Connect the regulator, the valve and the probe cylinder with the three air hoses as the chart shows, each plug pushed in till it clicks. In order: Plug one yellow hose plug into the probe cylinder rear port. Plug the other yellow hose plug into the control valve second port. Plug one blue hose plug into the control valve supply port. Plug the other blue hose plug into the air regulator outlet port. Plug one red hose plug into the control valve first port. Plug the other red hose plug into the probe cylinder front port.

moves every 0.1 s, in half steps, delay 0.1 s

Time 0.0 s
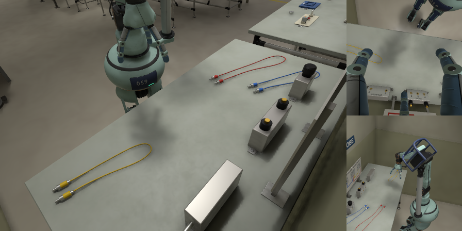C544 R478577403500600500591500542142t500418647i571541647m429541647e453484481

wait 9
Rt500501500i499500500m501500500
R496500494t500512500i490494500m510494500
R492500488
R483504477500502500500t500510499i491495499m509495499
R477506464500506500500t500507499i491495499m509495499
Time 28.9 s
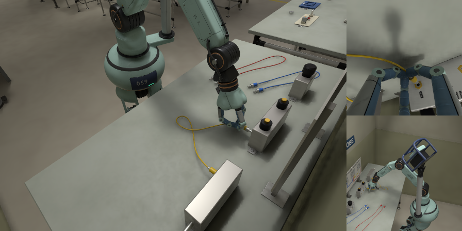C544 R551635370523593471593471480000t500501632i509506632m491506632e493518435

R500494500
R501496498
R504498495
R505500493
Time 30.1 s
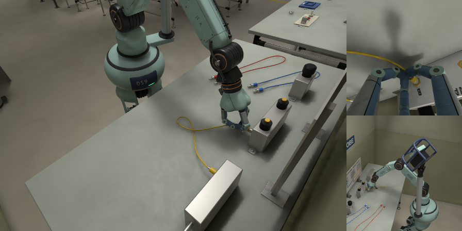C544 R554634368524592470593470480000t500500632i509505631m492505631e494519434

R503498497t500520480i475486473m525485473
R506498496
R509498493i475486474
R512498490t500520481
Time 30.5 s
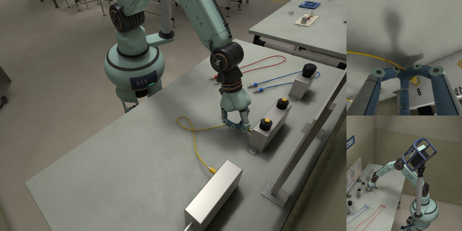C544 R554634368524592470593470481000t500501631i509505631m492505631e494520434

R516498485
R517498483
R520500482
R516502487500502500500
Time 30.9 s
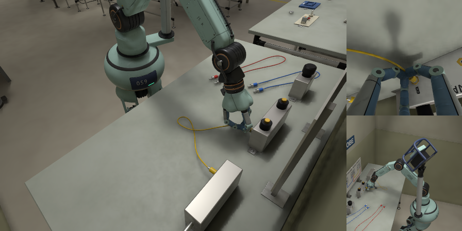C544 R555634366524593471593470481000t500500631i509504631m492505631e495521433

R513498488
R509498493
R503498499
R499500502
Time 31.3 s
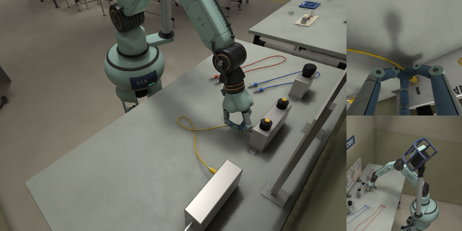C544 R555634366524592470593470480000t500500631i509504631m492505631e495520433

R496498505
hold
Ri475486474
R499500502
hold
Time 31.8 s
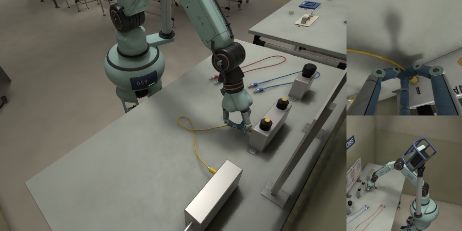C544 R555634367524592470593470480000t500501631i509505631m492506631e495520434

Rt500519481i475486475m524485474
Rt500511488i481489483m518488482
Rt500495497i494497495m505496494
Rt500484501i505503501m495502501
R497500503t500483501i506505502m494504501
Rt500484502i507506502
Rt500490501i505504502
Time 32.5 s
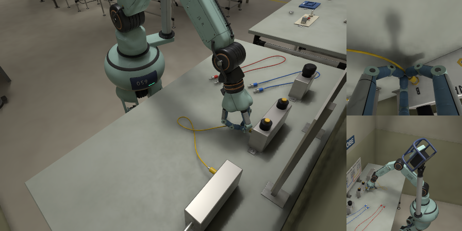C544 R555634367524592470593470480013t500485632i513507632m488507632e495520434

Rt500499501i501501501m498501501
Rt500499500i502501500m497502501
R497498501t500501500
R496496505t500497499i504502499m495503500
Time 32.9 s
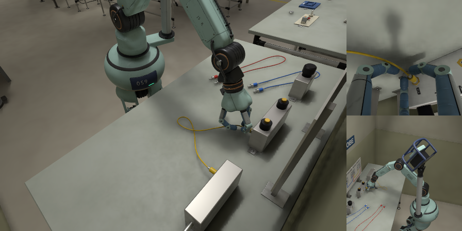C544 R554634367524592470593470480023t500480633i517510633m484509633e494520434

R493492508t500498500i503501500
R492486510t500498500
R491478514t500499500
R495474524500502500500
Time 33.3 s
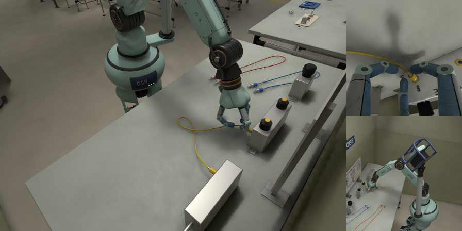C544 R553631369524592470593469480029t500478633i519511633m480511633e493516436

R509468550502514501500
R523464575503530503500
R534472581504546506500
R541482579504558506500
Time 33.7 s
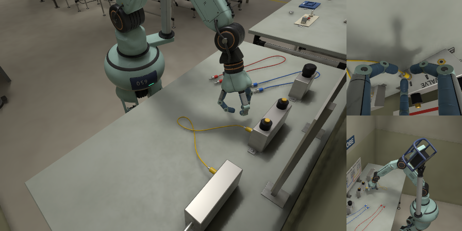C544 R556624382518593468589471465029t500477632i519511633m480511633e493511443

R544490572505564504500
R544494570507568503500
R545498568507568503500
R545500564507568503500
